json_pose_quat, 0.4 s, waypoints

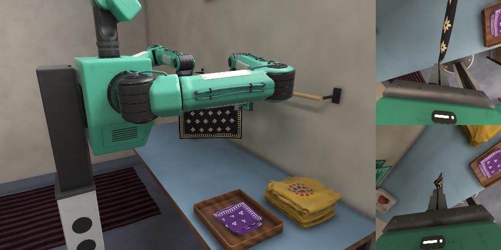R 598 -7 351, 3 6 -100, -51 -86 -6, 2. L 393 114 352, 3 6 -100, -52 -85 -7, 2. Base. Camera -109 -902 637, 43 85 -31, 89 -46 -3
{"right": {"position": [0.598, -0.007, 0.351], "rotation": [0.032, -0.963, 0.266, -0.004], "gripper": 0.002}, "left": {"position": [0.393, 0.114, 0.352], "rotation": [0.033, -0.963, 0.268, -0.005], "gripper": 0.002}, "base": [0.000, 0.000, 0.000]}

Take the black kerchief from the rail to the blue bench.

{"right": {"position": [0.591, 0.091, 0.236], "rotation": [0.006, -0.998, 0.069, 0.004], "gripper": 0.000}, "left": {"position": [0.353, 0.122, 0.237], "rotation": [0.008, -0.997, 0.071, 0.007], "gripper": 0.005}}
